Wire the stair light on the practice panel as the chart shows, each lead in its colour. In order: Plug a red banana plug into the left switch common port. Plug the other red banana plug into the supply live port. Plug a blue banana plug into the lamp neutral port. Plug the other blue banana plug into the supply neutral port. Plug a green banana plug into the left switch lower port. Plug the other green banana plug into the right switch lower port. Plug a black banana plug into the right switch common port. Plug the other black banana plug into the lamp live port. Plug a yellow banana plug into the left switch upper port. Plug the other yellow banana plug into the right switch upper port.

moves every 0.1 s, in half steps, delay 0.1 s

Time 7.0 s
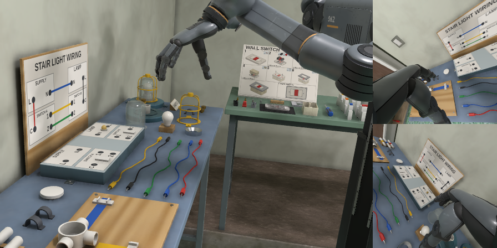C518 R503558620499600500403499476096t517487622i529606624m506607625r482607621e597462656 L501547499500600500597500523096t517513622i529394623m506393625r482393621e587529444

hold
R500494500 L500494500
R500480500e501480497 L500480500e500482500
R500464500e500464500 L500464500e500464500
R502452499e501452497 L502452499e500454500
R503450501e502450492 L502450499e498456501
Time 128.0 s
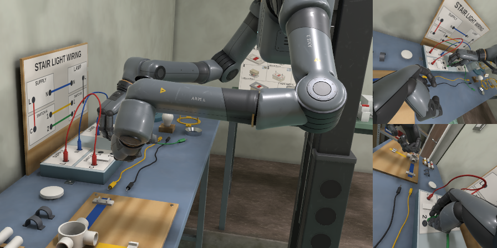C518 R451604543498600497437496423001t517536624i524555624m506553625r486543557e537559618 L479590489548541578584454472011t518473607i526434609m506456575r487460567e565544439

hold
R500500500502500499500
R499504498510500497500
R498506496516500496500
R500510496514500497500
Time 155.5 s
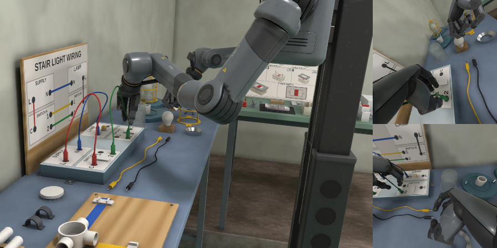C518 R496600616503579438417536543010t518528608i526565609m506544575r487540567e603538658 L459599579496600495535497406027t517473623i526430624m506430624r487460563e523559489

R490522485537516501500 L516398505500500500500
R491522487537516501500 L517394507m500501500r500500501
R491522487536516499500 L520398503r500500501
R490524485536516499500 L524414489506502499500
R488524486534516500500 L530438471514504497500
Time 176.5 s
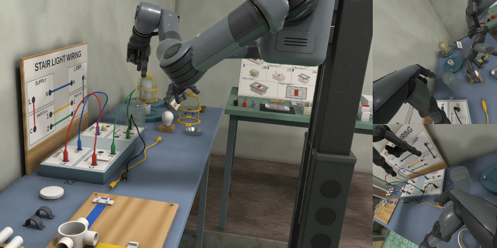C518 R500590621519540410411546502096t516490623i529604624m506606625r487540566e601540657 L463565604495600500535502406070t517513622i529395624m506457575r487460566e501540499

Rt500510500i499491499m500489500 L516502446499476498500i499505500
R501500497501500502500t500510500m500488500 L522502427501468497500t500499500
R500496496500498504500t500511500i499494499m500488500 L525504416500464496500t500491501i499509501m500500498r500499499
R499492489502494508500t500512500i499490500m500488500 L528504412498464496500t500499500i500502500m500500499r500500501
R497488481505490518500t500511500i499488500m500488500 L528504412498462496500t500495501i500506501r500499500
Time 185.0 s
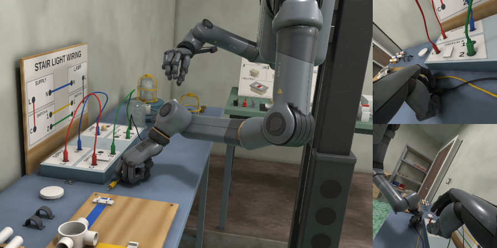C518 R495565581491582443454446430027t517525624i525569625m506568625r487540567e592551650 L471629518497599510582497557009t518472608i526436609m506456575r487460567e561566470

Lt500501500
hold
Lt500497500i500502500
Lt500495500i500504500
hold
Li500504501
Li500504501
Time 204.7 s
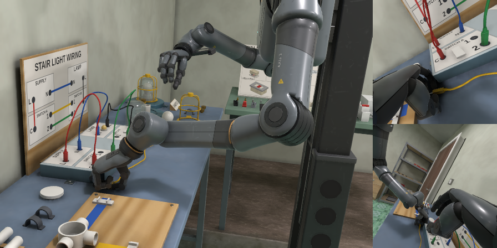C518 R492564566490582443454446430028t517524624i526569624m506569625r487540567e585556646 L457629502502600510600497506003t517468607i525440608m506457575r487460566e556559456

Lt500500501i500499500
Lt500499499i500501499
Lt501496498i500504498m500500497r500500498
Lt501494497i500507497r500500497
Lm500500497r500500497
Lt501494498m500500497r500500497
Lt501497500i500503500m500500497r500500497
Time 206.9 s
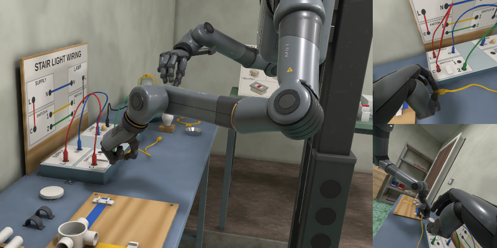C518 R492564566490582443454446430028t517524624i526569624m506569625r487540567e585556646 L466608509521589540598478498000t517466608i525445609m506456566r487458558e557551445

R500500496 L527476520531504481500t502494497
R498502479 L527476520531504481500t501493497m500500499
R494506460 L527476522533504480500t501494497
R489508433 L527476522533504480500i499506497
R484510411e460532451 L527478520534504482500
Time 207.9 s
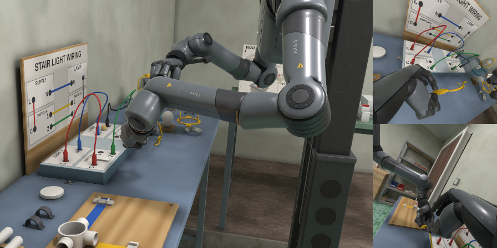C518 R488568538491582444454446429028t517524624i526569624m506569625r487540567e573565631 L480595521547543577585455474000t517466608i525445609m506455564r486457557e560548442

Lm500501502r500501501
Lt501496499r500500501
L500500500
R500502500
R498514492498500501500
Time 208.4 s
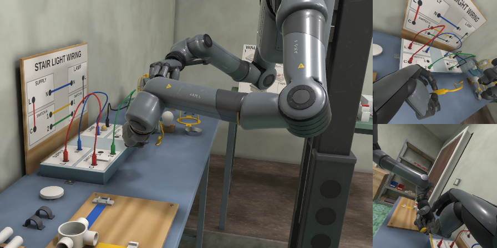C518 R487568536490582443454446430028t517524624i526569624m506569625r487540567e572566629 L481594522548541578584454472000t517466608i525444609m506456566r487458558e561549443

R496530484496502502500
R491550475497504504500
R487562468498504505500
R484556470498502505500
R481544478
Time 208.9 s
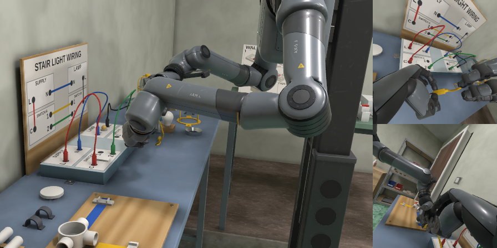C518 R485578531487581442454444432028t517524624i526569624m506569625r487540567e573567625 L481594522548541578584454472000t517466608i525444609m506456566r487458558e561549443

R484530486
R489520492
R496510497
hold
hold
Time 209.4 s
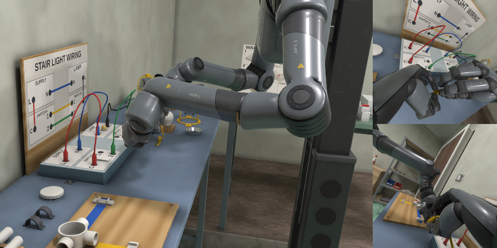C518 R481586527486580442454443432028t517524624i526569624m506569625r487540567e570567623 L481594522548541578584454472000t517466608i525444609m506456566r487458558e561548443

R498504501
R496508500
R497510499
R497510499
hold
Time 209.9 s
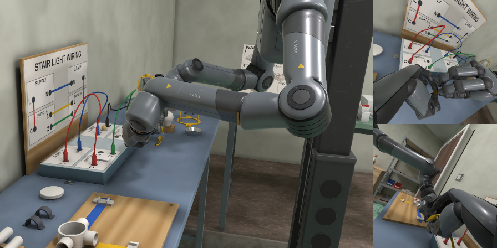C518 R481588527486580442454443432028t517524624i526569624m506569625r487540567e569567623 L481594522548541578584454472000t517466608i525444609m506456566r487458558e561548443

hold
hold
R500502500t500506500i500496501m500494500
hold
R501502497t500506500i499495500m500494500
Rt500505500i499493500m500494500
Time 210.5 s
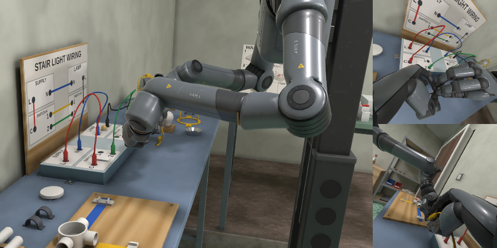C518 R481589527486580442454443432020t517529624i525566625m506565625r487540567e569567623 L481594522548541578584454472000t517466608i525444609m506456566r487458558e561549443

Rt500505500i499493500m500494500
Rt500505499i499493499m500494499
Rt500505500i500497499m500493499 Lt501496498i500505497
Rt500501500m500493499 Lt501495498i499506497m500500499
Rm500493499 Lt501494497r500500499
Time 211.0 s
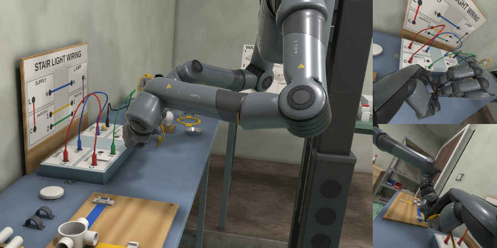C518 R481589527486580442454442432007t517535624i525559625m506558625r487540567e569567623 L481594522548541578584454472000t517466608i525444609m506456566r487458558e561549443

Rt500505498i500495499m500499499 Lt501493497i499507496m500499498
Rt501512496i499491497m500500498r500500498 Lt502494497r500499498
Rt502518494i499488496m500494496r500500497 Lt502493497
Rt502516495i499489496m500494497r500500497 Li499508496
Rt502516494i499488496m500493497r500500497 Lt502492496i499508495
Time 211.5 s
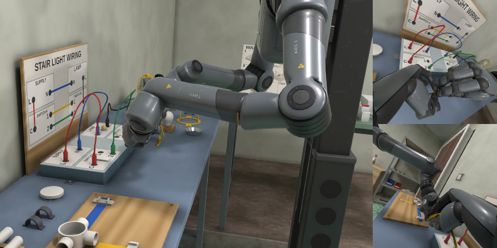C518 R481589527486580442454443432002t517538623i525559625m506554623r487540565e569567623 L481594522548541578584454472000t517466608i525445609m506455564r486457556e561549443

Rt502513496i499490497m500495498r500500497 Lt502494497i500506496
Rt501511496m500496498r500500497 Lt501498499i500502499
Rr500500497 Lt500501500i500499500
Rt502513495i499489496m500495497 Lt500502500i500498500
Rt502511496i499490497m500496498r500501498 Lt500503500i500498500
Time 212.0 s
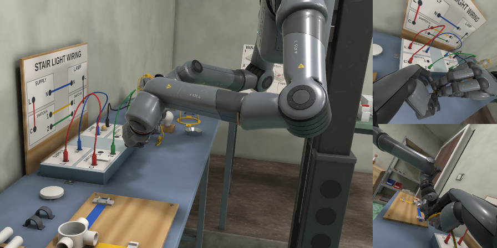C518 R481589527486580442454443432001t517538623i525559625m506553624r487540560e569567623 L481594522548541578585454472000t516466608i525444610m506455564r486457556e561549443

Rr500501498 Lt500503500i500497500
Rt501511496 Lt501507500i501493500m500501502r500501502
Lt502509500i501492500m500501505r500502506
Rr500501499 Lt502508500m500500506r500503506
Lm500500506r500502506
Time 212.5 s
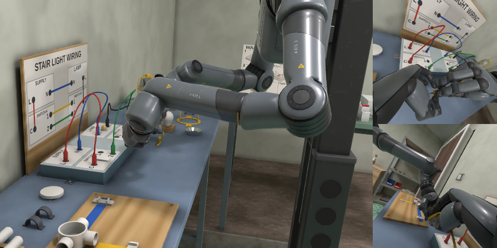C518 R481589527486580442454443432001t517538623i525559626m506553623r487541557e569567623 L481594522548541578584454472011t517473608i525437610m506456566r487458559e561549443

Lt500498500m500500506r500501505
L499502498t500496500
L499504494i500500499
L495506487m500500501
R496498502 L492510477
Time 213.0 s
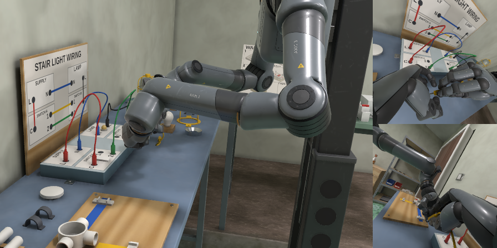C518 R481589527486580442454443432001t517538623i525559626m506553623r487542557e569567623 L481594521548541578585454472012t518474608i526434609m506456574r487460566e561549443

R488500507504502498500 L494506463
R474500511512504496500e487502484 L494500446
R453500518521506493500e468502479 L497492427
R435500526528508492500e446498479 L499484410
R423500530534508491500 L501480404
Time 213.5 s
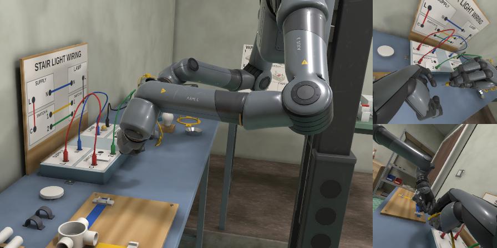C518 R475589530487585449451450429001t517538623i525559626m506553623r487542557e565567621 L479595509548541578585454472011t518473608i526434609m506456575r487460566e562546440

R418500533536510490500t502514495i499490496m500495497r500501500 L501482413
R416500534536510490500t502515494i499489496m500494497 L501486438
R419502534536510490500t502517494i499488496e403460505 L501490463
R422506533534510491500m500494497e407456504 L500496484
R430514531530508493500
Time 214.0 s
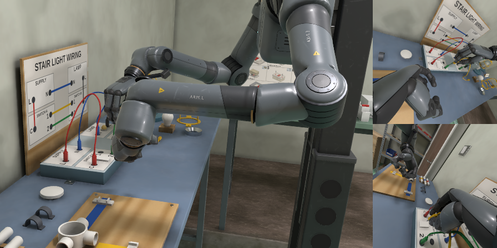C518 R454590539493598479441480422000t517539623i525558625m506553623r486543557e542561618 L480591489547541578585454472011t518473608i526434609m506456575r487460566e564541436

R451528519521506493500t502515495i499489496
R473542510512504496500t502517493i499488495m500493497e473482496
R490548503504502500500t502515495i499489496m500494498e487488509
R499546503t502514495m500495498e497496506
R501532502t501512496i499491497m500496498
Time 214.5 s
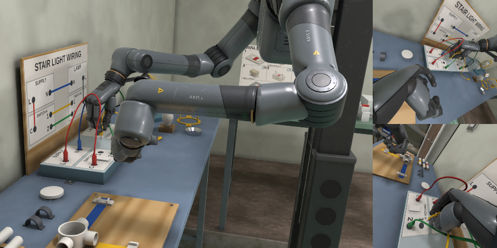C518 R442599544498600497436496423000t517539623i525558625m506553624r486543557e530554617 L480591489548541578584454472011t518473608i526434609m506456575r487460566e564540436

R501516502i499490497
R502506499
hold
hold
hold
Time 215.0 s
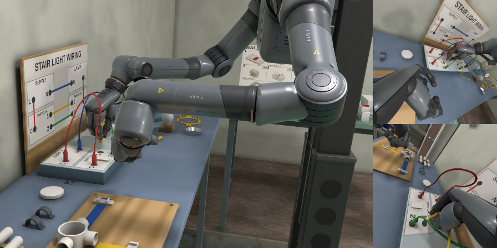C518 R442603545498600497436496423001t517538623i524558626m506553624r486543557e530555617 L480591489548541578584454472011t518473608i526434609m506456575r487460566e564540436

hold
hold
L500498500
hold
hold
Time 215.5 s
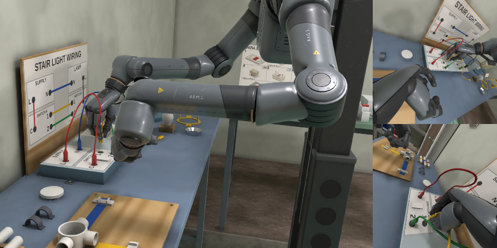C518 R442603545498600496436496423001t517538623i524558626m506553624r486543557e530555617 L479591489548541578584454472011t518473608i526434609m506456575r487460566e564540436

hold
R498504501
R498510501502500499500
R498514501
R498516501501500497500
R500516500
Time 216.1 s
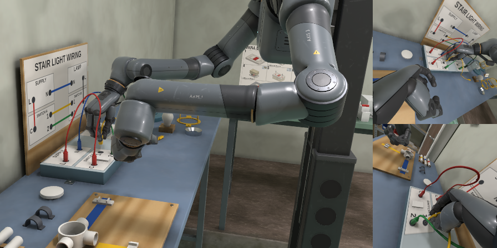C518 R442605545498600497436497423001t517538623i524558626m506553624r486543557e530554616 L480591489548541578584454472011t518473608i526434609m506456575r487460566e564540436

R500516500
R501514502
R503510501
hold
Rt502514495i499489496m500494497
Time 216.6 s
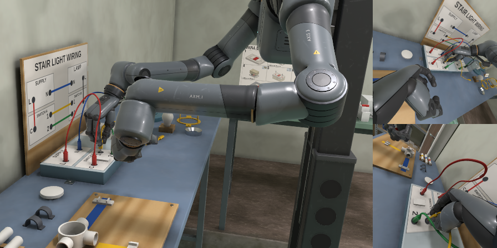C518 R442608545499600497436497423000t516538623i524558626m506553624r486543557e530555615 L480591489548541578584454472011t518473608i526434609m506456575r487460566e564540436

Rt502516494i499488496 L498500501
Rt502518493i499487495m500493496
hold
hold
R500506500t503521492i499486495m500492496
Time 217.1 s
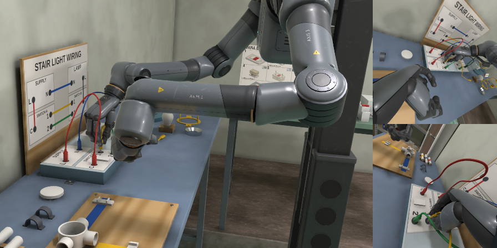C518 R442609545499600497436497423000t516539623i524558625m506552623r486543557e530555615 L479591489548541578584454472011t518473608i526434609m506456575r487460566e564540436

R500508500t504528487i499482493m500488494
R501510502t504529486
R502514504i498482492
R502520504m500488493
R505526504503500496500
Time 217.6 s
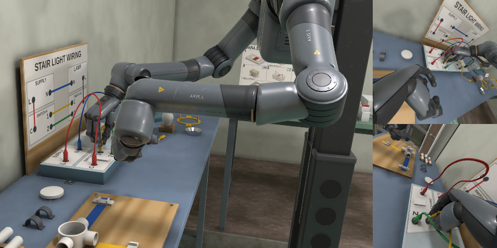C518 R442609545499600497436497423000t517540623i524558626m506551623r486543557e530555615 L480590489548541578584454472011t518473608i526434609m506456575r487460566e564540436

R505522504
R506526506e498498508
R506532508503500496500e495494512
R506534508e496496509
Re499500503
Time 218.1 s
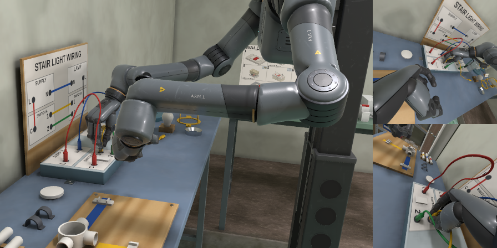C518 R442611545499600497437497423000t517542622i525559626m506548621r486543557e529554616 L480590489548541578585454472011t518473608i526434609m506456575r487460566e564540436

R504532507
hold
hold
hold
R500522504i498480492m500493496
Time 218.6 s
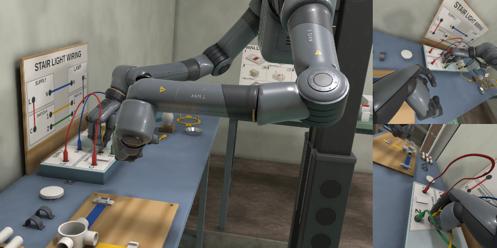C518 R443611545499600497437497423000t516542622i525559626m506547621r486543557e528553617 L480590489548541578585455472011t518473608i526434609m506456575r487460566e564541436

R498512501501502497500t503520491i499484494m500496498r500499501
R496504500t502503498i500496497m500508502r500499505
R496500500500500500500t501487501i501507499m500516503r500498509
R496498497t500483502i501508499m500517503
R499494498499500503500t499482502i501508500m500521504r500499505
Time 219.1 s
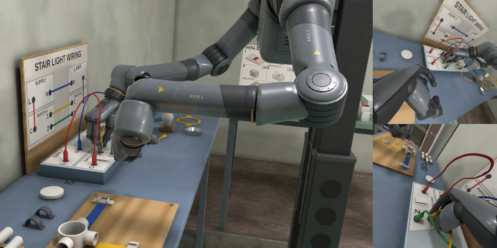C518 R442611545500600497436498423001t518540622i525562625m506552621r487541562e528553617 L479590489548541578584454472011t518473608i526434609m506456575r487460566e564541436

R503484501495500507500t499487501m500511502
R504474503490500510500t500491500i500501500m500503500
R504472503490500510500t500495500
R505478504490500507500t500498500m500498500
R501488502t499500500
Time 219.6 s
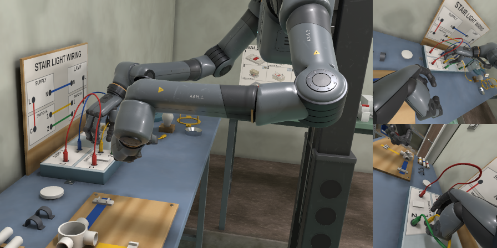C518 R442606545493599492437489423034t517520623i526569625m506570625r487540567e531555620 L480590489548541578584454472011t518473608i526434609m506456575r487460566e564540436

R500496500498500501500t500502500
Rt500503500
Rt500503500
Rt500503500
hold
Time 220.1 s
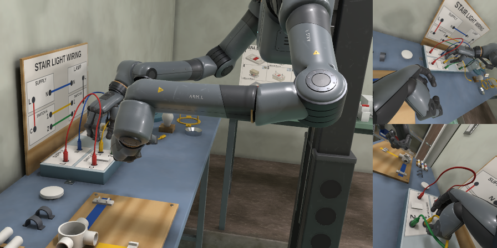C518 R442605545492599489437486424030t517522623i526569625m506569625r487540567e532555621 L479591489548541578584454472011t518473608i526434609m506456575r487460566e564540436

Rt500503500i500496500m500495500
R500502500t500505500i500495500m500494500
Ri500495500m500494500
Rt500504500i500495500m500494500
R500500500t500504500i500495500m500494500
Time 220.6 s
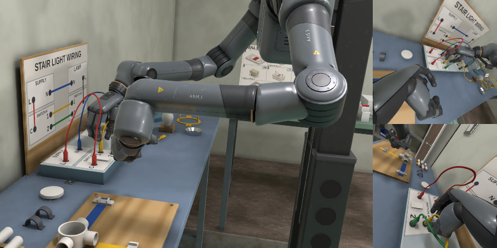C518 R442605545492599489437486424020t517528623i525564625m506563625r487540567e532555621 L479590489548541578584454472011t518473608i526434609m506456575r487460566e564540436

Rt500504500i500495500m500494500
Rt500504500i499495500m500494499
Rt500504500i499495500m500494499
Rt500504500i499494500m500494500
Rt500505500i499494500
